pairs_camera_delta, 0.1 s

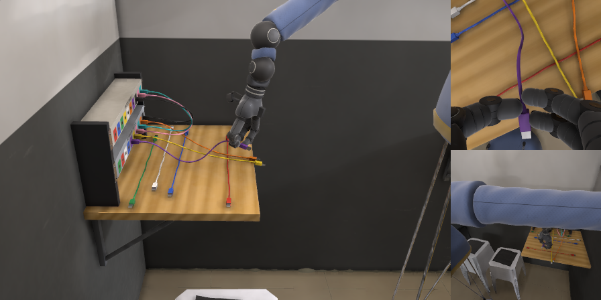R 42 -16 1298, -26 87 43, 51 -25 82, 3, tips 0 -16 158, 15 4 160, -15 15 161. Base. Camera 1557, 1 -88 -47

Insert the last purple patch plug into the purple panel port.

position x=-25 y=-34 z=-9 rotation rx=-0.8 ry=+15.7 rz=+4.6 grip=-3 thumb thumb_x=+0 thumb_y=+6 thumb_z=-3 index index_x=+0 index_y=-4 index_z=-3 middle middle_x=+0 middle_y=-6 middle_z=-3 | base forward=+0 left=+0 turn_left=+0.0
